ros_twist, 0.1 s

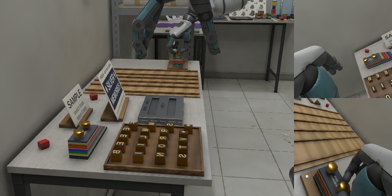R 640 -528 65, 2 1 -100, 80 59 2, 11, tips 24 33 133, 27 76 136, 9 54 92. L 581 468 291, 0 0 -100, -98 -20 0, 119, tips 22 14 152, 30 -130 154, 6 -130 154. Base. Camera 545 1114 415, 14 -93 -34, -99 -15 0

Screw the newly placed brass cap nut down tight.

right_twist: {linear: {x: 0.000, y: -0.005, z: -0.001}, angular: {x: 0.00, y: 0.00, z: -0.89}}
right_gripper: {position: 0.009}
right_thumb: {thumb_x: 0.001, thumb_y: 0.023, thumb_z: -0.015}
right_index: {index_x: 0.000, index_y: 0.007, index_z: -0.012}
right_middle: {middle_x: 0.000, middle_y: 0.000, middle_z: 0.000}
left_twist: {linear: {x: 0.000, y: 0.000, z: 0.000}, angular: {x: 0.00, y: 0.00, z: 0.00}}
left_gripper: {position: 0.119}
left_thumb: {thumb_x: 0.000, thumb_y: 0.000, thumb_z: 0.000}
left_index: {index_x: 0.000, index_y: 0.000, index_z: 0.000}
left_middle: {middle_x: 0.000, middle_y: 0.000, middle_z: 0.000}
cmd_vel: {linear: {x: 0.000, y: 0.000}, angular: {z: 0.00}}
